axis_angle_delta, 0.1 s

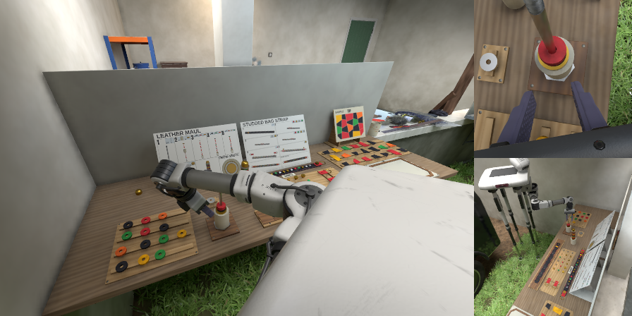R 616 -375 904, -9 -46 -88, -98 18 0, 44. Base. Head -51 30. Camera 227 -70 1392, 55 -67 -50, -77 -63 0

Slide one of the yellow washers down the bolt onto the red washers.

position: 2.8 3.6 -2.7; rotation: 0.86 0.02 0.51 0.1
base: 0.0 0.0 0.0
